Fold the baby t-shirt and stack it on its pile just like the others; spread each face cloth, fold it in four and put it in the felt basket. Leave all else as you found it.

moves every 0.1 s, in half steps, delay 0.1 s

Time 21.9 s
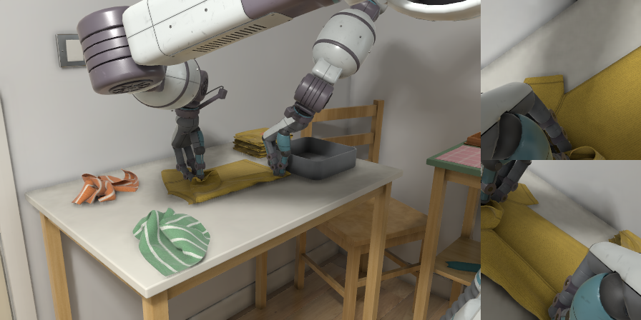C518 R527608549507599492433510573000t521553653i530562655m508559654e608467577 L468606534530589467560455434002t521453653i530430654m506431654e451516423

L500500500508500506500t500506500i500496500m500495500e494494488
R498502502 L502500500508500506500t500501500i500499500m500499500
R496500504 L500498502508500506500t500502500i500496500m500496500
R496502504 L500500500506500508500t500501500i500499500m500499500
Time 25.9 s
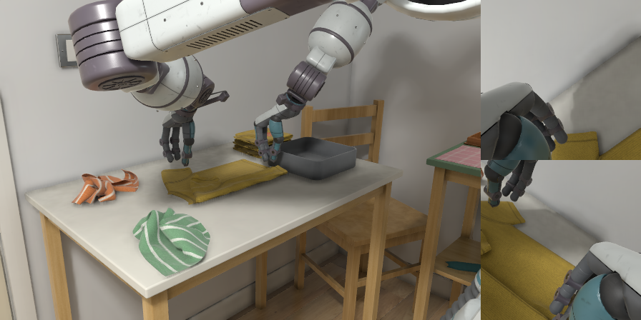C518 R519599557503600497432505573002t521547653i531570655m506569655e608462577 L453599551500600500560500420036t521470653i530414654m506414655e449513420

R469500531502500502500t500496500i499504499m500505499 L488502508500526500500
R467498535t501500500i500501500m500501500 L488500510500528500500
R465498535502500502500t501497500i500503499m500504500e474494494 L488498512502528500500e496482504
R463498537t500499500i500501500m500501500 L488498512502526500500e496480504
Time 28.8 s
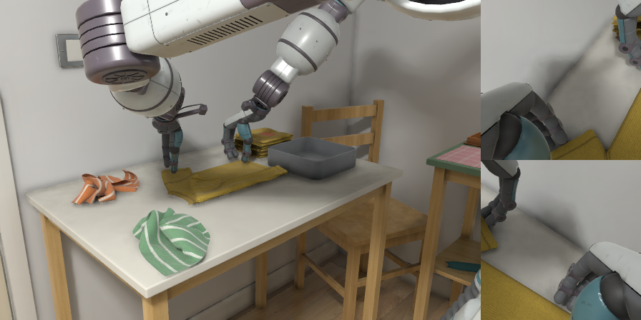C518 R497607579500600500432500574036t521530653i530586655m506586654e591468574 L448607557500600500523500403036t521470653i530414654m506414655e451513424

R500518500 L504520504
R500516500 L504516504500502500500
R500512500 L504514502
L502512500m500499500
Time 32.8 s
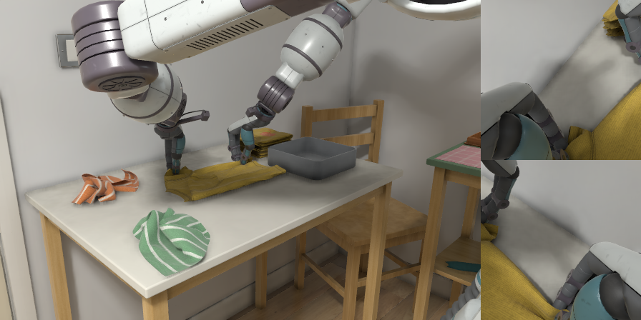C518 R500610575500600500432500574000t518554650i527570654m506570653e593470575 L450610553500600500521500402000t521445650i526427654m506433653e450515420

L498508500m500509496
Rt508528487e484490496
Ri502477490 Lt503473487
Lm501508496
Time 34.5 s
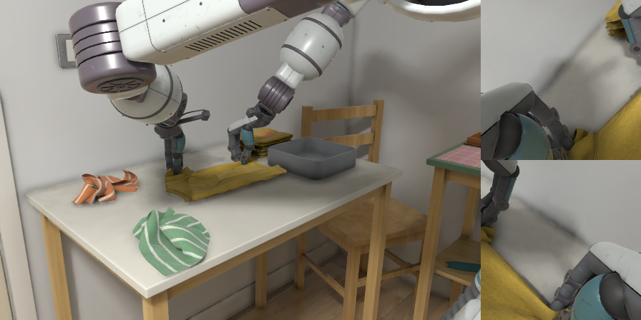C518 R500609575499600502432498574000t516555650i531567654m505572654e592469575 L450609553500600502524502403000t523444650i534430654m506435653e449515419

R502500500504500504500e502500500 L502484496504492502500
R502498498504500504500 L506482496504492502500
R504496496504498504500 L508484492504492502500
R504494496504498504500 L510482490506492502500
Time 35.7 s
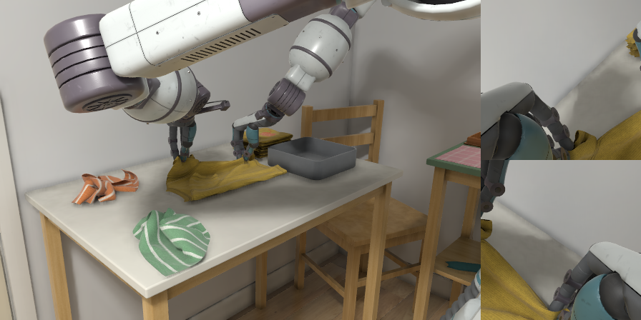C518 R502606573490599512432485572000t516555650i531567654m505572655e596470575 L458597545494599514543515411000t523444650i534430654m506435653e446520404

R506496494504498506500e504500500 L524490476506488504500
R506498494506500506500 L525494474506490504500
R506498494506500504500 L526496476506490504500
R508500492504500504500e498502500 L525504474504490504500
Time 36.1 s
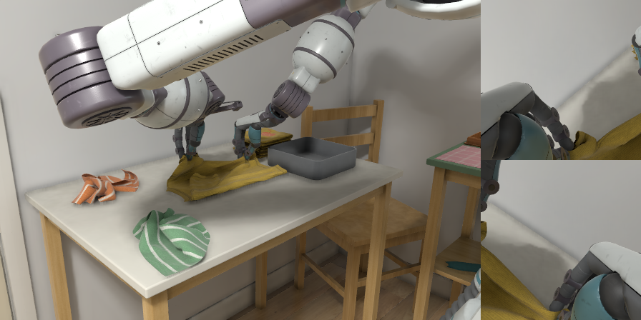C518 R503605572486598515432479571000t516555650i531567654m505572655e597470576 L462595540490598518549521416000t523444650i534430654m506435653e447525398

R506498494504498506500e496498500 L524504476506488504500
R504498494506498506500 L524504478506488504500
R506500494506500504500e494502498 L522508478504490504500
R506500496506500504500e492498498 L522510480504490504500
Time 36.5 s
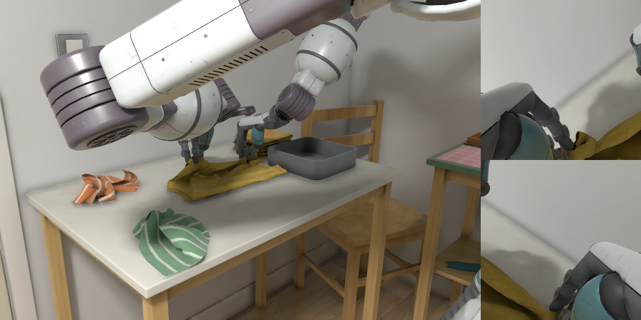C518 R504604571482597519433474569000t516555650i531567654m505572655e597470575 L467595535485597521555526421000t523444650i534430654m506435653e449531395

R504502496504498506500e490498498 L520512482506490504500
R506506494504500504500 L520518482504490504500
R504500496504500504500e488500496 L514512486504490506500
R504502498504500504500e482498494 L512514488504490506500
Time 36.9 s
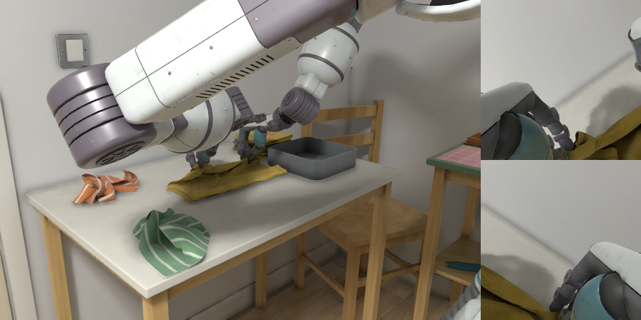C518 R505604570479595522433469568000t516555650i531567654m505572655e595470575 L470598531481595524560531426000t523444650i534430654m506435653e452536393

R504506498504498504500e480500494 L512518490504490504500
R502506496504498504500e484504496 L512520490504492502500
R500502498504500504500e484502496 L508514494504492504500
R502504498504500504500e482500494 L506516494504492504500
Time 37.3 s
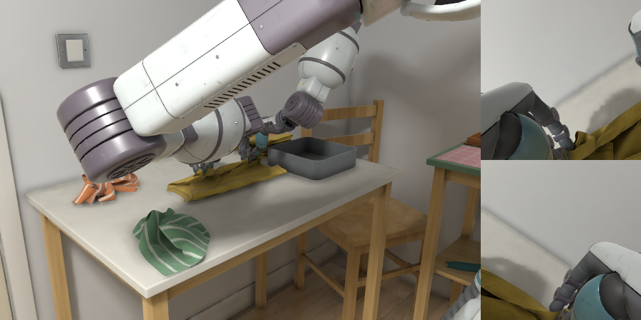C518 R505605570476594525434465567000t516555650i531567654m505572655e591470574 L472601529477594525564535431000t523444650i534430654m506435653e455541392

R502506498504500504500e482500494 L506518496504492504500
R500502500504500504500e484500494 L502514498504494504500
R502506498e484502496 L504518498502494504500
R502504500502500502500e486500496 L502514498
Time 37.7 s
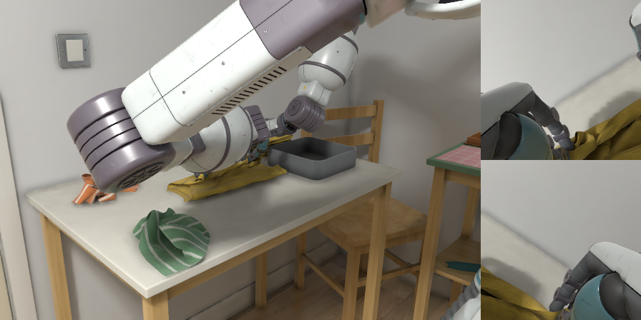C518 R505606570473593527435462566000t516555650i531567654m505572655e588470573 L473604529473592527566538435000t523444650i534430654m506435653e458544393

R500502500
hold
L500502500500498500500
hold
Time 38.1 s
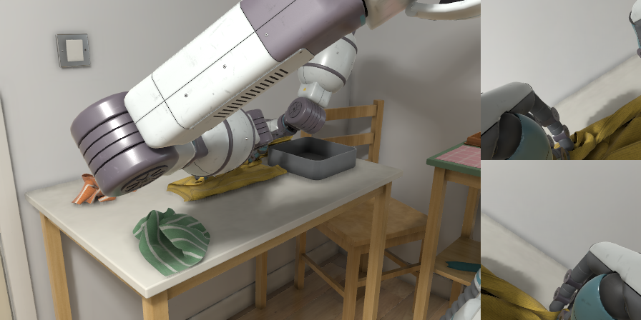C518 R505606570473592527435461565000t516555650i531567654m505572655e586470573 L473605528472592527567538436000t523444650i534430654m506435653e458545393

hold
hold
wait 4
R500500500498500498500 L500500500498500498500
R500500500498500496500t508520492i498484493m501489495e512500504 L500498500496500496500t502481491i495519492m500505497
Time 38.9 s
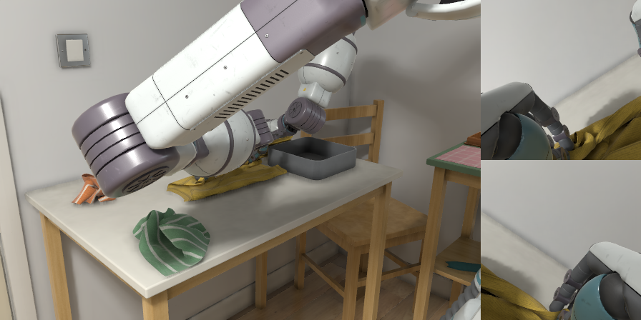C518 R505606570473592527435462565000t516555650i531567654m505572655e587469573 L473605529472592526567538436000t523444650i534430654m506435653e458545393

R500498500494500494500t506502500i498496498m501496498e518498506 L500498498494502494500t500499499i496508497m500498500
R504500498492502492500t506491503i499503500m501499499e520496506 L502498498492502492500t499510503i496501500m499495502e490486506
R502498498488502488500t506486504i499508501m501503500e526494508 L502496498490500488500t499516503i497496500m500491502
R500496498486502486500t506489503i499505501m501500500e530494507 L502496498488500486500t499514503i498498500m500494501
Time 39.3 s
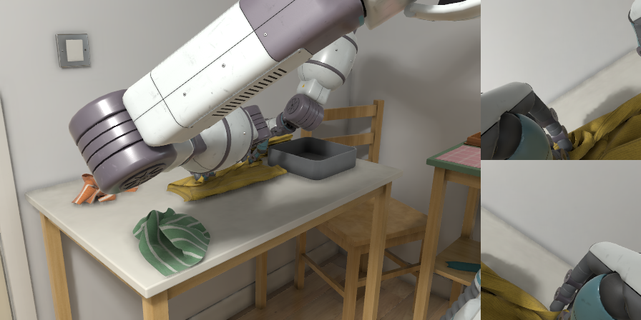C518 R506606569478595523434468568000t519550652i530569654m506571654e591469574 L474605528477595522568532434000t522449651i531430654m506431654e457543394

R500498498486502486500t503490502i499506501m500504501 L502500496486500484500t500510501i499495500m500494500
R500496498486502486500t500498500i500501500m500501500 L500494498486502484500t500502500i500499500m500499500
R500498496484502484500t499497500i500503500m500504500e502476498 L500496498484502484500t500503500i500496500m500496500
R502500496484502484500t499501499i501500500m500501500e512486502 L502500496484500484500t500501500i500498500m500498500
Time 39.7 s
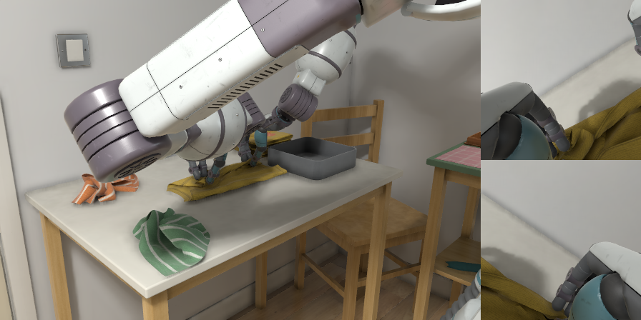C518 R506606568488598513432483571014t522540654i530575655m506574655e593465574 L474604527488598512570517431014t521460653i529426654m506425654e455539396

R502498498484502486500t499497500i500503500m500504500 L502496498486500484500t500504500i500495500m500495500
R502498498486502486500t500499500i500501500m500501500 L502498498486502486500t500501500i500498500m500499500
R500496498488502488500t500496500i500504500m500504500e488478494 L500496498488502488500t500504500i500495500m500496500
R500498498490502490500t500499500i500501500m500501500e498488498 L500500498490500488500t500502500i500498500m500499500
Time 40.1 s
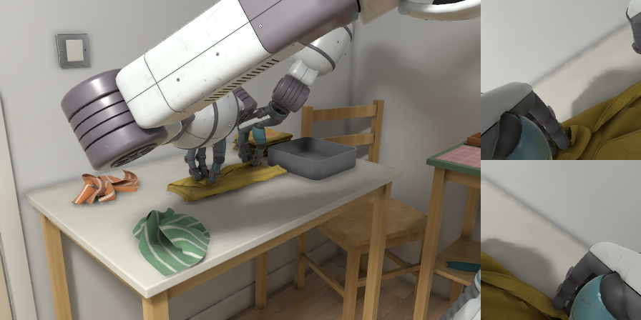C518 R507605567498600502432498573018t522539654i530577655m506577655e592461574 L475604526498600501571502429020t521462653i529422654m506421654e454536399

R500500498492500492500t500496500i500504500m500504500e504498502 L500500498492500492500t500505500i500495500m500495500
R500500498494500496500t500494500i500506500m500505500 L500498500496500496500t500504500m500496500
Rm500505500e506504502 L500498500498500498500
hold
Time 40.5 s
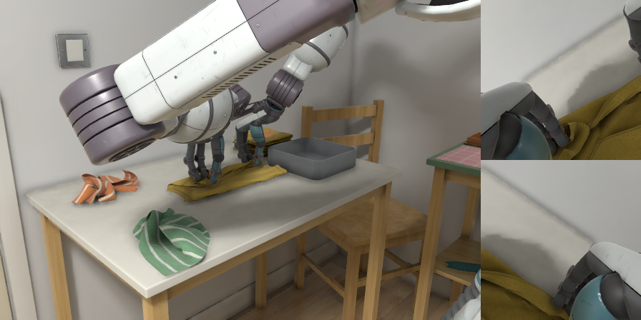C518 R507606566503600496432505574028t521534653i530582655m506582655e593461574 L476604525503600497571495430030t521467653i530417654m506417654e453536400

R500500500500500498500i500501500
hold
hold
hold
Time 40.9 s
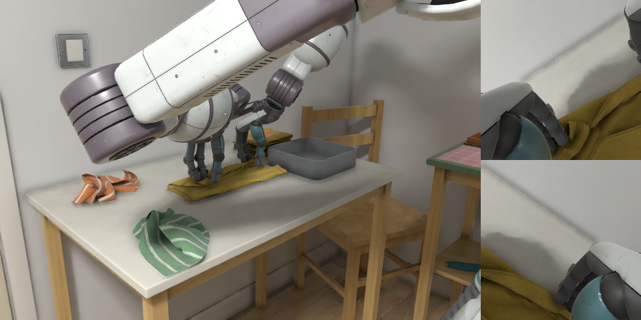C518 R507605566504600496432505574032t521532653i530584655m506584655e592460574 L476604525504600497571495430031t521468653i530416654m506416654e453536400

hold
R502500500498500498500 L502500500498500498500
R500500500494500494500 L502500500494500494500
R500498500490502490500e494490496 L500500500490500490500e496486514
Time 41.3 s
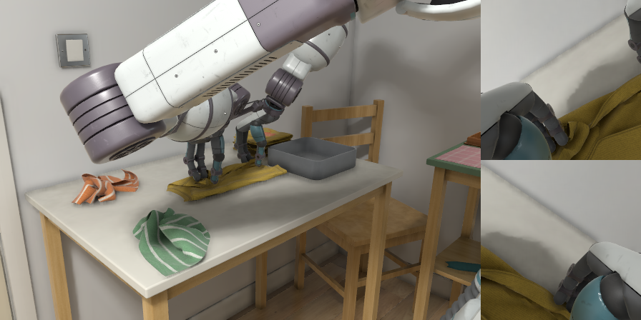C518 R508605566506600494433508573032t521532653i530584655m506584655e591459573 L476604525505600495571492430031t521468653i530416654m506416654e453535400

R498498500486502488500e502494500 L500500500486500486500
R500500500484502486500e500496500 L504500498486500484500
R502500500484502486500e496498498 L504500498486500484500
R502496498488502488500e500498500 L504498496488500488500
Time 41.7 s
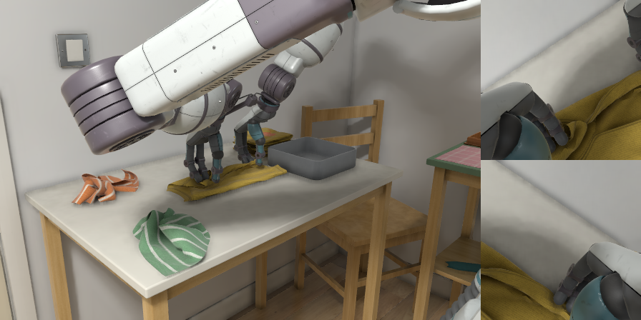C518 R508605566515597483435522573032t521532653i530584655m506584655e591459573 L477604524516597484569478431031t521468653i530416654m506416654e453533404

R502496498492502492500 L504498494492500492500
R506504494e510510504 L510504490
R504496494498500500500e522514508 L506496494
R508498492e518510506 L510496492
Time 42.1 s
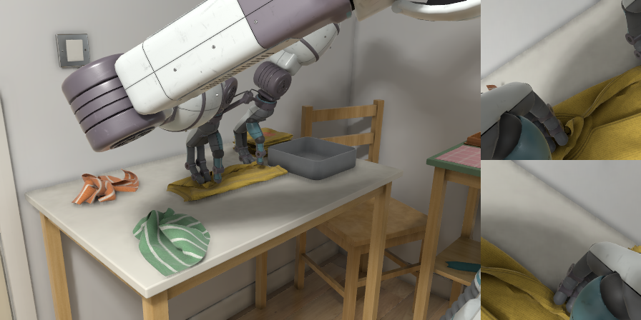C518 R509604565518596480437527572032t521532653i530584655m506584655e593460574 L478603523519596481568473432031t521468653i530416654m506416654e452532404

R512504490e510508504 L514502488498500500500
R508500490 L510498488
R508500488 L510500486
R510502488 L512502484
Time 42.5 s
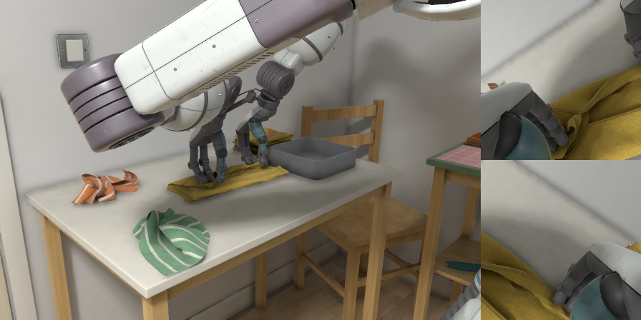C518 R511605562518596479437527572032t521532653i530584655m506584655e595461574 L481603520519596480568473432031t521468653i530416654m506416654e452533403

R510500488 L512498488
R510500488 L514498488
R510500488 L514500488
R510500490 L512500488
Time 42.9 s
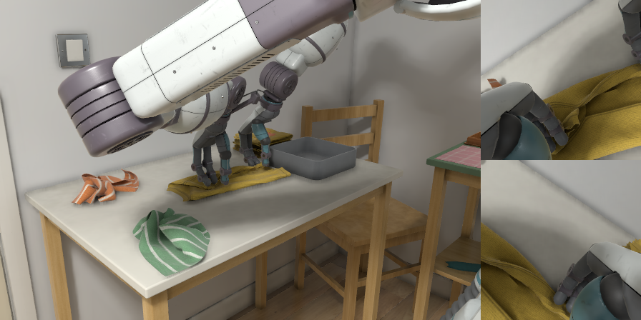C518 R513605560518596479437527572032t521532653i530584655m506584655e596461575 L484603517519596481568473432031t521468653i530416654m506416654e452534401

R508500490 L510500488
R508502490 L510500490
R506500492 L508498492
R504500496
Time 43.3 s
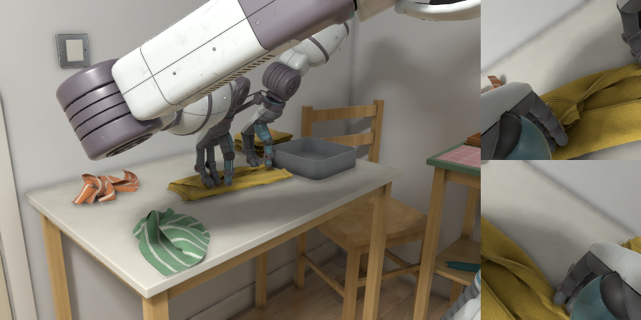C518 R515605558518596479437527572032t521532653i530584655m506584655e597461575 L486603515519596481568473432031t521468653i530416654m506416654e452534399

R502500498 L502500496
hold
hold
hold
R500496500 L500494500
